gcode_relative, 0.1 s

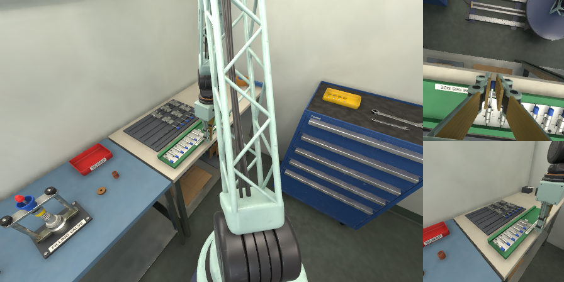R 462 -437 47, 1 0 -100, -2 100 0, 10. Camera 28 143 726, 42 -58 -70, -81 -58 0

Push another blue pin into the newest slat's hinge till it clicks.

G91 G1 X0.1 Y0.0 Z0.0 A0.0 B0.0 C0.0 S0.0
